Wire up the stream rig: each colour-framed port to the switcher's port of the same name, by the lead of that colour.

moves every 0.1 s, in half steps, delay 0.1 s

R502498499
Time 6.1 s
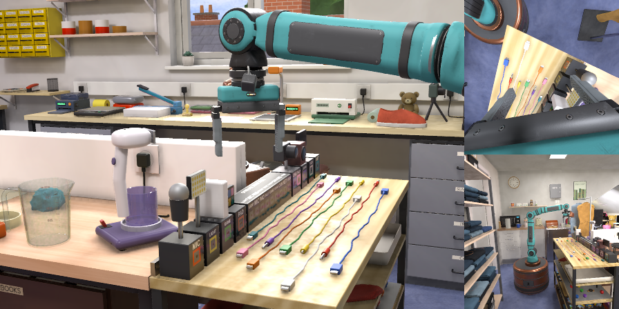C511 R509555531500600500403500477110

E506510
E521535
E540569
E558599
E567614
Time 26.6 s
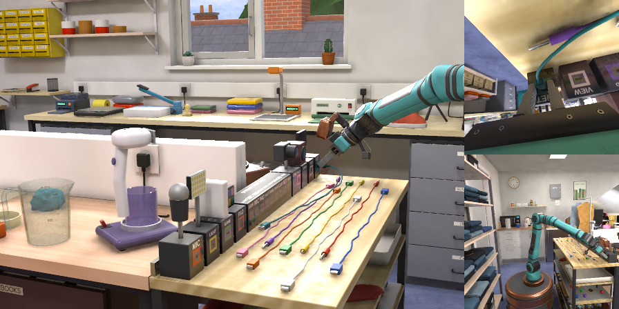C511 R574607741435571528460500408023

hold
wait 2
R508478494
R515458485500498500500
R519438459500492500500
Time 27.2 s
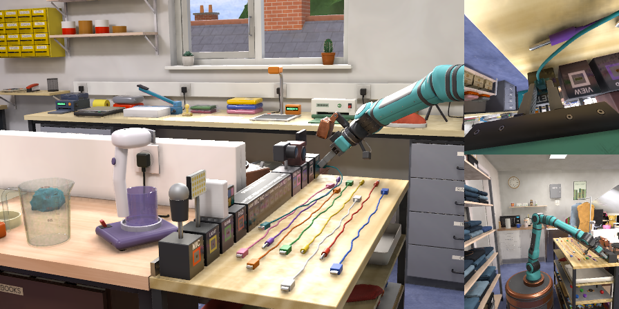C511 R575607741435571528460500408021

R513434429500486500500
R495450396500478500500
R479468373500472500500
R464486358500468500500
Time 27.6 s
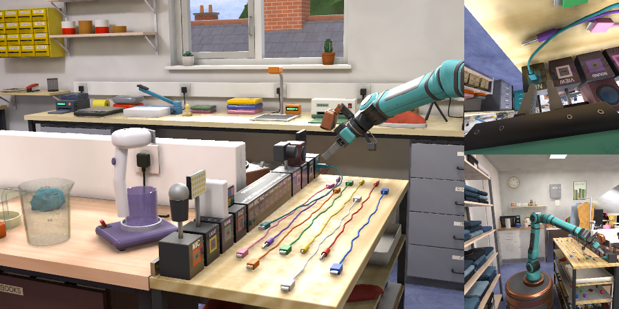C511 R577598733434571525465500406021

R459494351500466500500
R454498349500466500500
R455500348500466500500
R454500348500466500500
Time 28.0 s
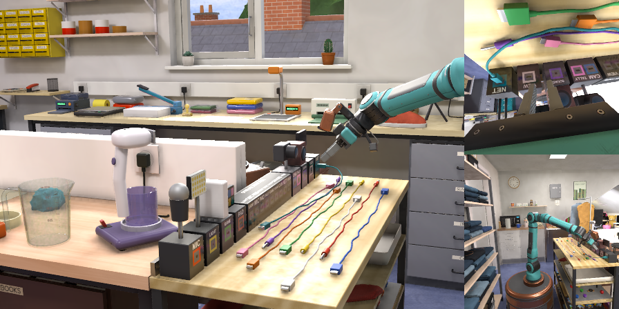C511 R571597711431571514481500402021

R453500349500466500500
R450500350498466500500
R447500351498466500500
R443500353498464500500
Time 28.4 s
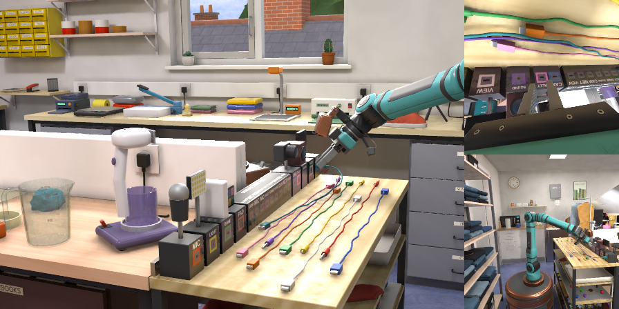C511 R564597689430571502498501400021

R444500355500464500500
R440500355500464502500
R438500358500466502500
R437500356498466502500
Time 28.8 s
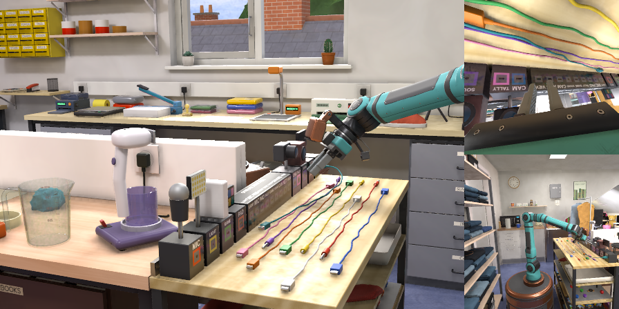C511 R555598667431571489516501401021

R436500358498466500500
R435500359498466500500
R434502359500466500500
R432506362499466502500
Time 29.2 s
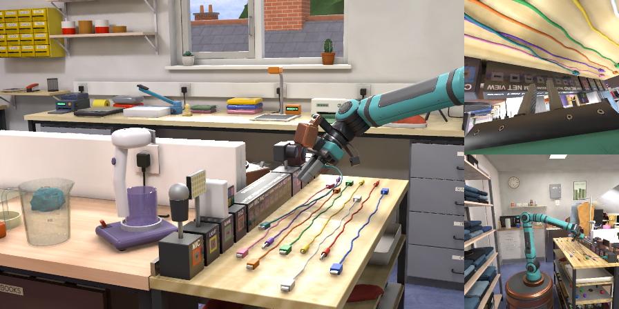C511 R546598646434571477533500406021

R431512365499468502500
R433522382499472502500
R437532399497478501500
R446536424497484501500
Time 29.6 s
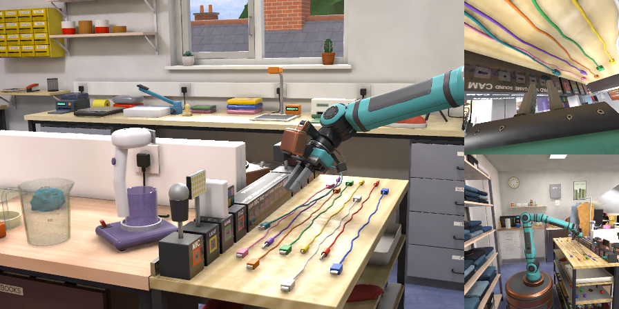C511 R535600625438571466548501412021

R457534447498488499500
R472522469
R486510484500496500500
hold
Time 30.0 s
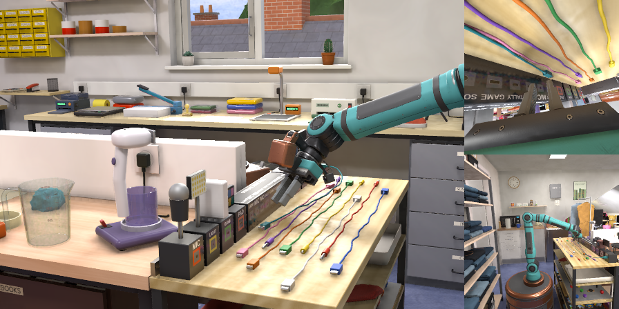C511 R528605616441571461555500416021

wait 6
R503498499
hold
hold
R492506480500496500523
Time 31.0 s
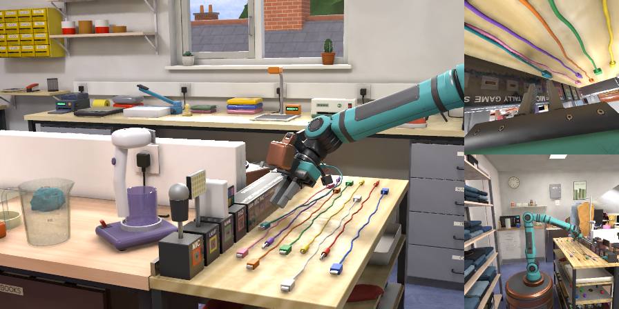C511 R527606615441571461555500417021

R482512459500490500500
R471520442500486500500
R470524438500484500500
R479528453
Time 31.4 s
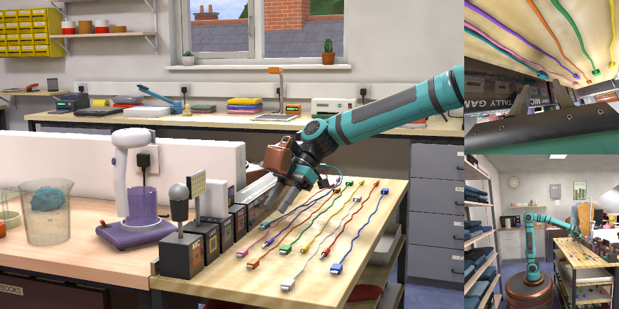C511 R524608609443571458559500419044

R488528469499492502500
R494530482
R493532489
R495528493
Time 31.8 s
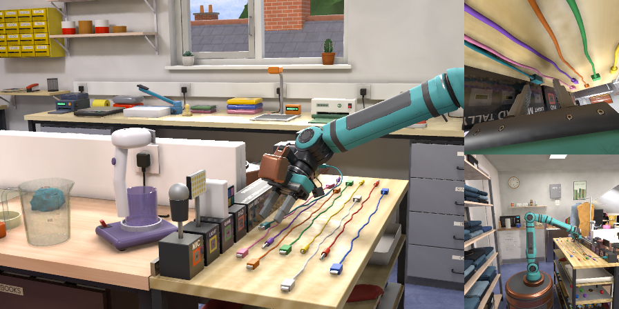C511 R522612604445571456563500422044

R497520497
hold
R501502498
hold
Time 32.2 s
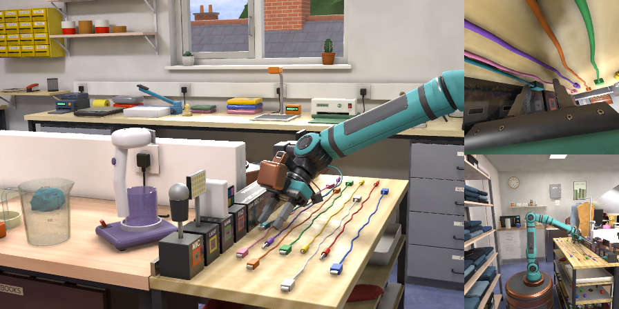C511 R521616604445570455563500422044

R501498498500500500460
R503498500500500500460
R503496500500500500468
hold
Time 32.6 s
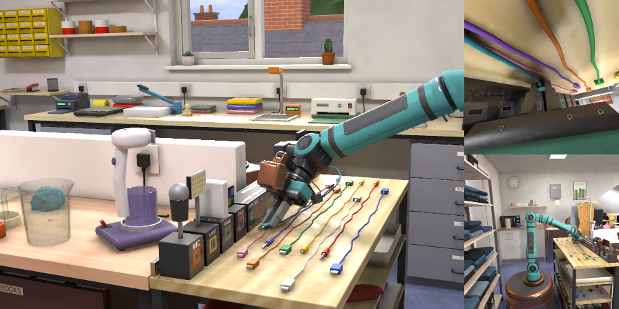C511 R521616604445570455563500422014

hold
R501498498
hold
hold
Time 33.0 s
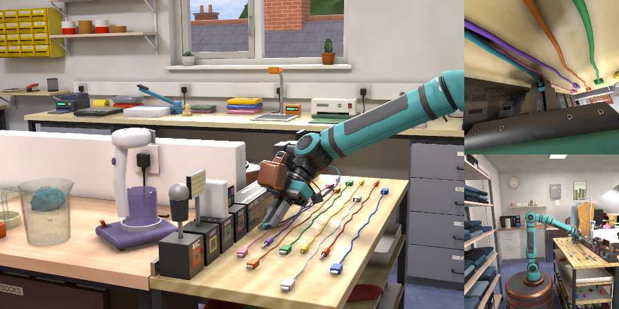C511 R521616604445570455563500422014

hold
R511476499502506501500
R523454500502512501500
R539428506502522501500
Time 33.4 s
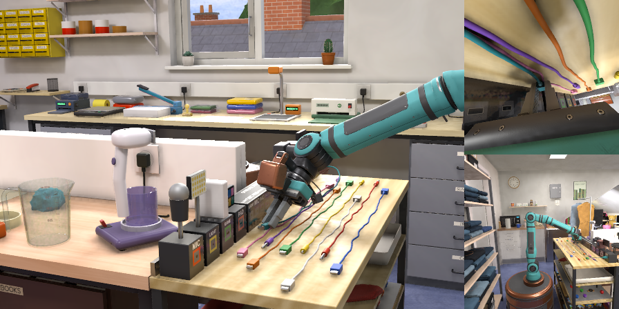C511 R521615604444570456562500421014

R553414516500532500500
R563420536500540500500
R569434555500546500500
R570454574500550500500
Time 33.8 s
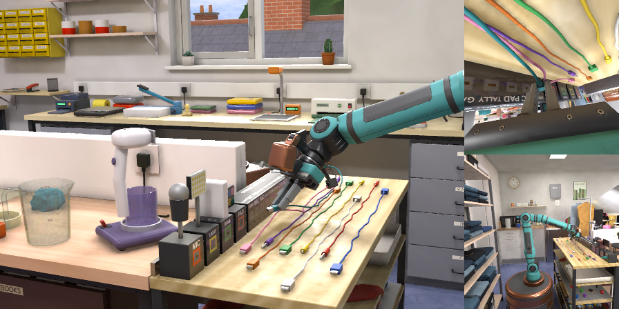C511 R529603607438570466548500412014

R569470584500552500500
R566480589502552501500
R563486594503552499500
R559490597502552499500
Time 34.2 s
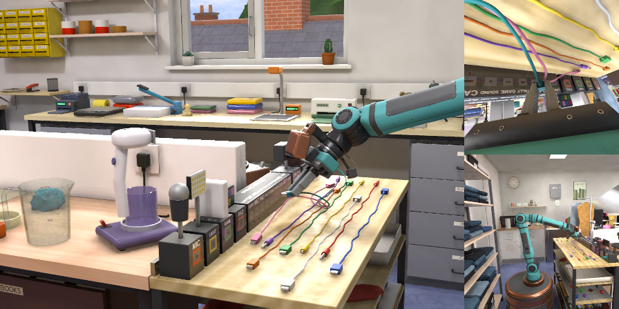C511 R539599619431570483523500403014

R556494599502554498500
R552496601502554500500
R548500605502554500500
R542506607502554500500
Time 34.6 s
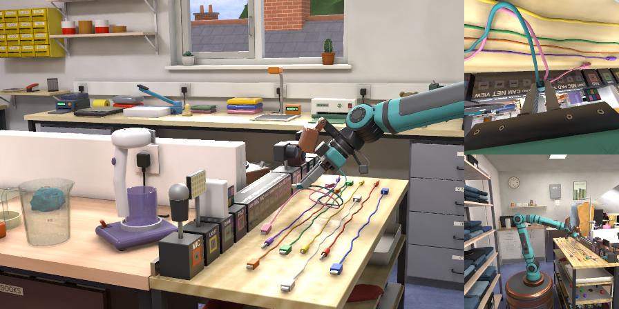C511 R547598634429570504495500400014

R535514607502552500500
R518526598502546500500
R498538587502536500500
R482544564500524500500
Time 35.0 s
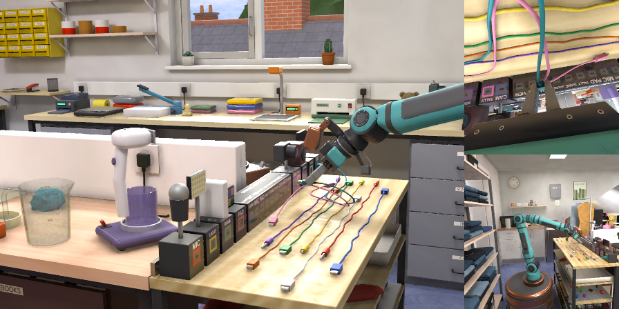C511 R552600650433570522469500405014

R473542544500514500500
R477530524500508500500
R483518511
R489510505
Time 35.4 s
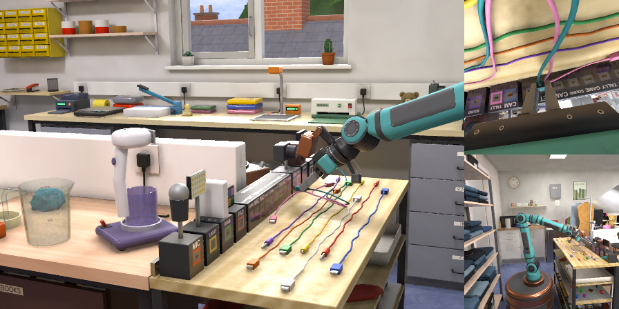C511 R548606657435571528460500408014

hold
hold
hold
hold
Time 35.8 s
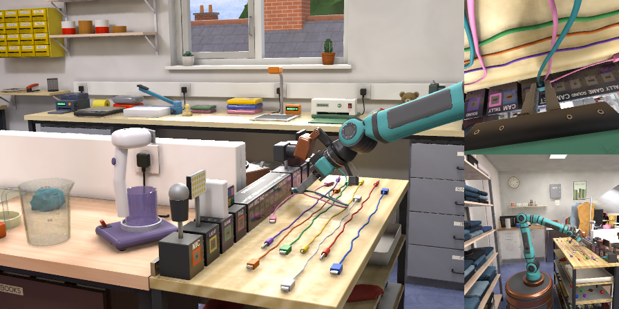C511 R547608658435571528460500408014

hold
R492498501501498502500
R485500505502498504500
R481500506
